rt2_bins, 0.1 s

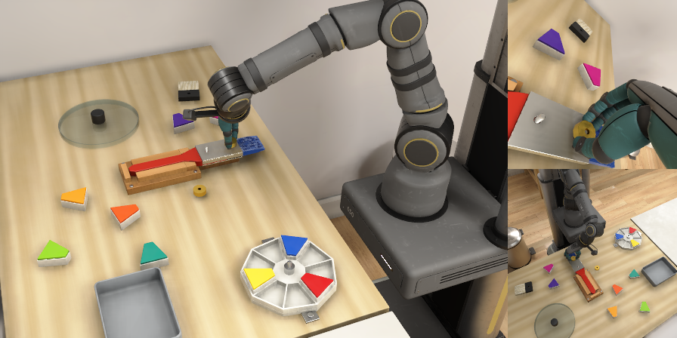R 403 -176 49, 0 0 -100, -39 -92 0, 18, tips 13 25 104, 17 56 104, 3 56 104. Base. Camera 733 853 843, -27 -73 -63, -94 35 0

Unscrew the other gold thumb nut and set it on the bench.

0 128 128 127 129 130 166 244 128 129 127 128 127 128 128 128 128 128 128 128
